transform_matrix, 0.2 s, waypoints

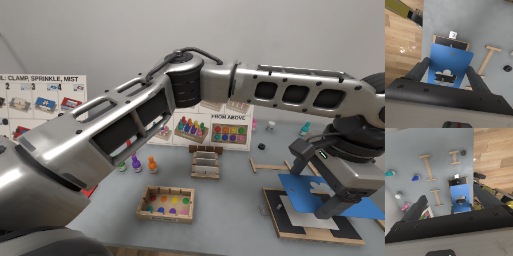R 494 -240 265, 0 0 -100, -89 -46 0, 110. L 386 -99 113, 0 0 -100, 91 41 0, 88. Base. Head 29 35. Camera 117 42 397, 72 39 -58, 48 -88 0
right matrix: 0.462 -0.887 0.001 0.494 -0.887 -0.462 0.000 -0.240 0.000 -0.001 -1.000 0.265; gripper: 0.110
left matrix: -0.405 0.914 0.001 0.386 0.914 0.405 -0.001 -0.099 -0.001 0.000 -1.000 0.113; gripper: 0.088
base: 0.000 0.000 0.000
head: 0.500 0.618

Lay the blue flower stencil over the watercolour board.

right matrix: 0.462 -0.887 0.001 0.494 -0.887 -0.462 0.000 -0.240 0.001 -0.001 -1.000 0.265
left matrix: -0.405 0.914 0.001 0.386 0.914 0.405 -0.002 -0.099 -0.002 0.000 -1.000 0.098; gripper: 0.078
